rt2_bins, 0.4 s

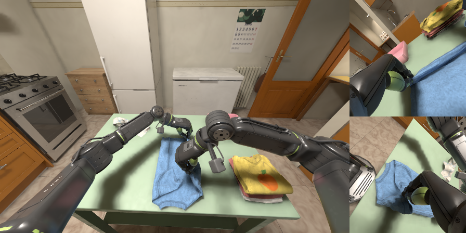R 347 -46 897, -1 -20 -98, 11 97 -20, 0, tips 14 50 122, 22 47 125, 4 49 125, -13 47 122, -28 49 109. L 571 -60 843, 2 -34 -94, -6 94 -34, 0, tips 15 -40 124, 22 -51 126, 3 -46 125, -12 -47 121, -28 -49 109. Base. Camera 111 1 1310, 81 2 -58, 2 -100 0

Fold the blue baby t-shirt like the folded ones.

0 128 162 123 119 128 128 255 128 128 128 128 128 128 128 128 128 128 128 128 128 128 128 128 139 128 108 126 127 255 128 128 128 128 128 128 128 128 128 128 128 128 128 128 128 128 128 128
